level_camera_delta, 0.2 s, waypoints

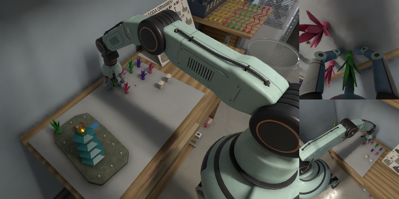R -183 731 753, -2 100 8, -98 -4 21, 32, tips 0 -24 147, 21 13 146, -20 12 146. Base. Camera 1516, 0 75 66, 100 0 0

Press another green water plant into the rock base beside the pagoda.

R500500500500500500494t500502500i498498500m501499500
